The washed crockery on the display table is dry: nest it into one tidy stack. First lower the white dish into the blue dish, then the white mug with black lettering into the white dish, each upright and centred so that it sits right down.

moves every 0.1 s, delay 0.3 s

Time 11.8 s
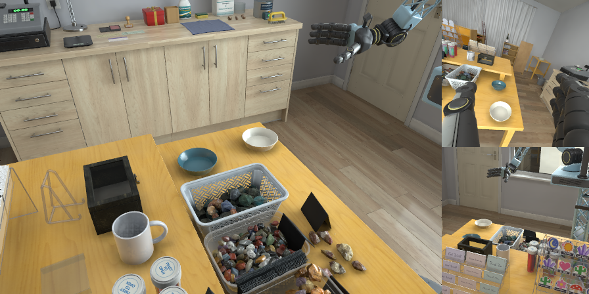C535 R598592545404510475473478594152t500408676i530590678m500590678r470590678e706487518

hold
R496505498500500499500
R491514496501501498500
R484525494501501497500
R478533491501501496500
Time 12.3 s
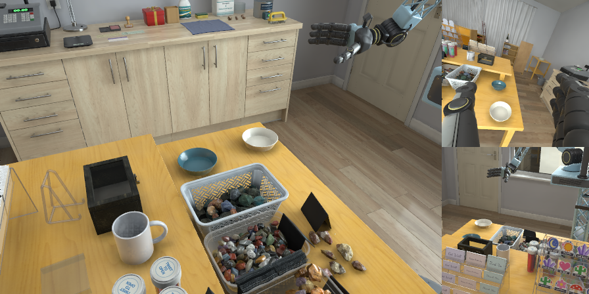C535 R598593545404510475473478594152t500408676i530590678m500590678r470590678e706487518

R474538490501501494500
R473540489501502494500
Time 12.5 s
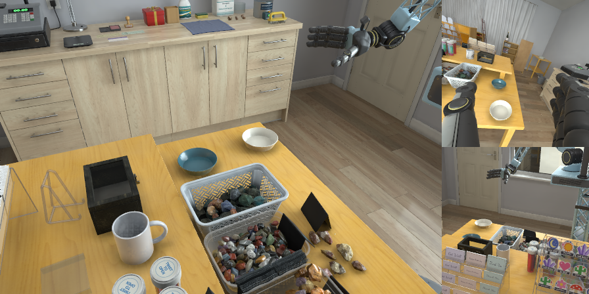C535 R596596544404512475473478594152t500408676i530590678m500590678r470590678e705489519

R473540489501502493500e479519510
R474540489502502492500e477518509
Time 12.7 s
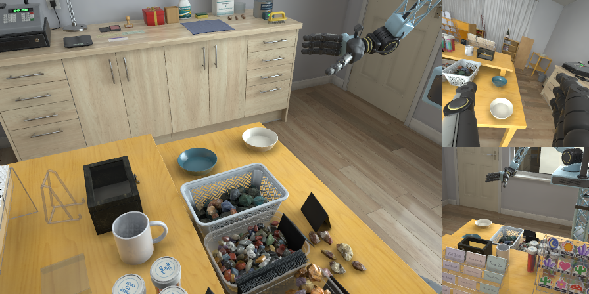C535 R590604542404515476473478594152t500408676i530590678m500590678r470590678e703493522

R473540489502503491500e477517508
R473540488502503491500e477517507
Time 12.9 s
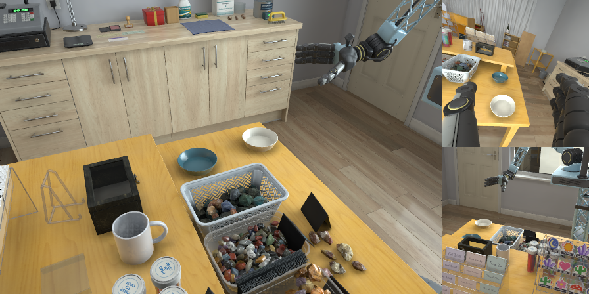C535 R586611541404518477473479594152t500408676i530590678m500590678r470590678e699498524

R473539489502503490500
R473539489502503489500
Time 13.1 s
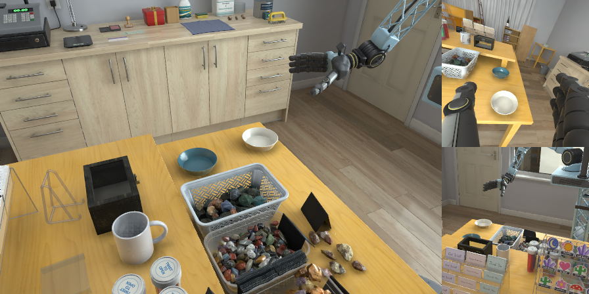C535 R579622538406525478473479594152t500408676i530590678m500590678r470590678e694502526

R473539489502503488500
R473540489503504487500
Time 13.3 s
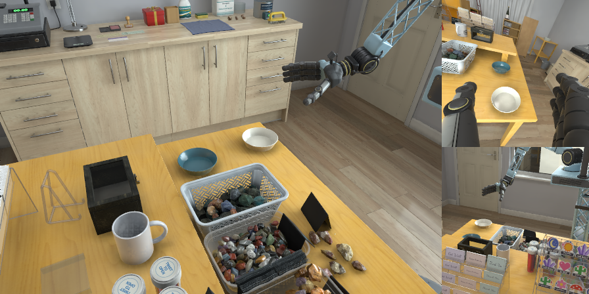C535 R573631536407531480473480594152t500408676i530590678m500590678r470590678e689507528

R473540490503504486500e468512502
R472539489502504484500e465511501
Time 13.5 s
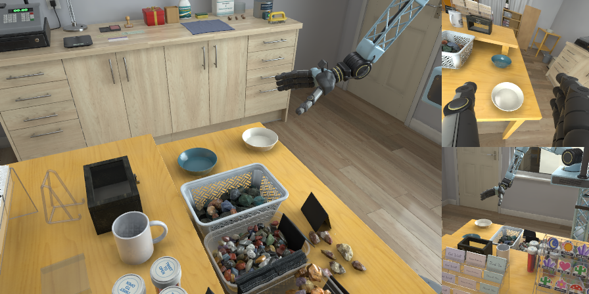C535 R567639533409538482474481595152t500408676i530590678m500590678r470590678e684510529

R473536491502504484500e467511500
R477531493502504485500e471509499
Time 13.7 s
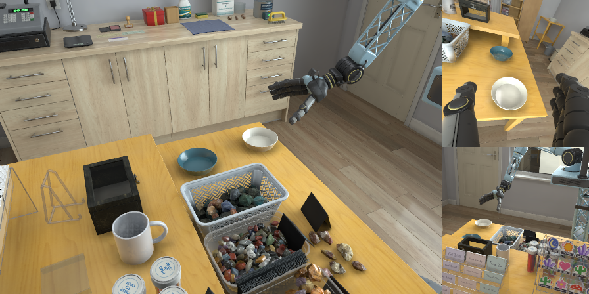C535 R561649531413547485474482595152t500408676i530590678m500590678r470590678e678514530

R484524495501504488500e474506498
R489515496501503492500e480504498
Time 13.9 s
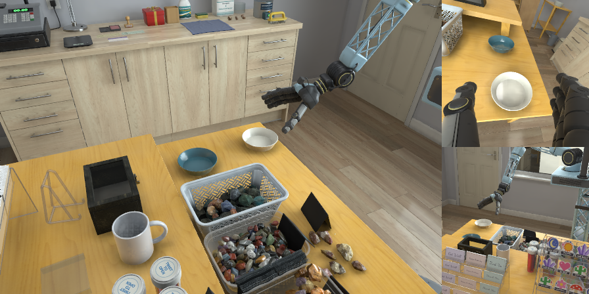C535 R557655530417554487475484595152t500408676i530590678m500590678r470590678e670517531

R494508499501501496500e490502499
R498503500e495500499
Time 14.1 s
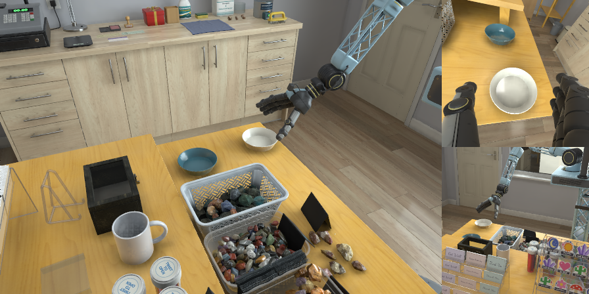C535 R551664528425565490476486596152t500408676i530590678m500590678r470590678e664520531

Re500501500
hold
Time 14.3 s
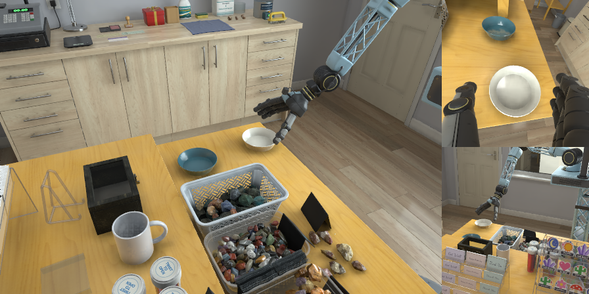C535 R549667527428568492477487596152t500408676i530590678m500590678r470590678e660521531

hold
R497506500
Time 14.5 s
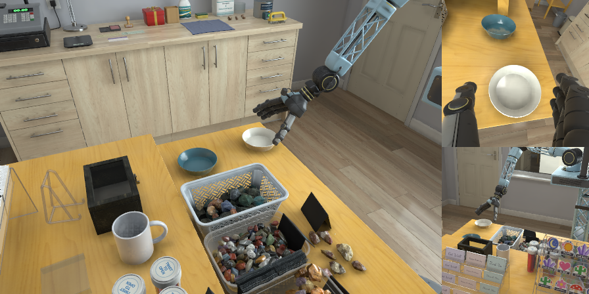C535 R549668527428569492476487596152t500408676i530590678m500590678r470590678e658521530

R490514499500501499500
R485520497
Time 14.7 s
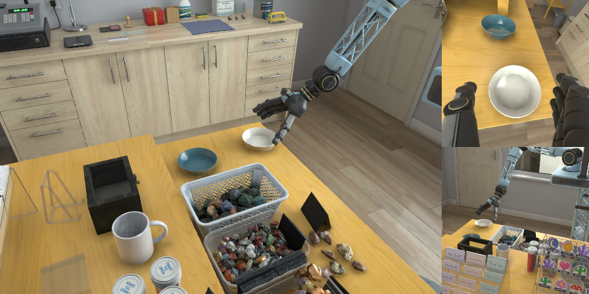C535 R549667528428569492477487596152t500408676i530590678m500590678r470590678e659521530

R483521497
R485518498t500503500i500496500m500496500r500496500
